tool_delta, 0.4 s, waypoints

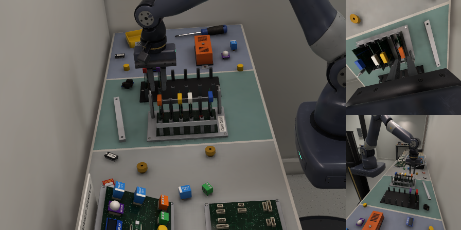R -93 732 1155, 0 100 0, -100 0 -1, 21. Base. Camera 865, -4 59 81, 100 7 0

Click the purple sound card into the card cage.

R341505491500500500500 B500500500
